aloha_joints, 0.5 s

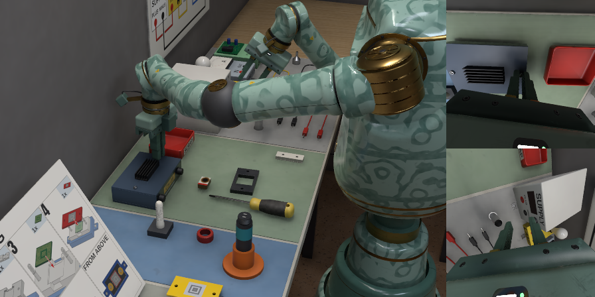R joints 13 15 -7 138 132 147 48, 415 -244 144, 50 0 -87, 87 -2 50, 35. L joints 76 1 -82 47 100 -98 63, 571 36 56, 0 0 -100, -22 -98 0, 8. Torso joints 360. Base. Camera 55 1294 900, 23 -82 -52, -96 -27 1
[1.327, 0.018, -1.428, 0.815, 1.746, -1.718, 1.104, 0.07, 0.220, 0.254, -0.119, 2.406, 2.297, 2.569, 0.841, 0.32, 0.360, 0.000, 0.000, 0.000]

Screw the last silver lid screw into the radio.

[1.309, 0.011, -1.384, 0.807, 1.712, -1.743, -0.102, 0.00, 0.219, 0.254, -0.119, 2.406, 2.298, 2.568, 0.841, 0.32, 0.360, 0.000, 0.000, 0.000]
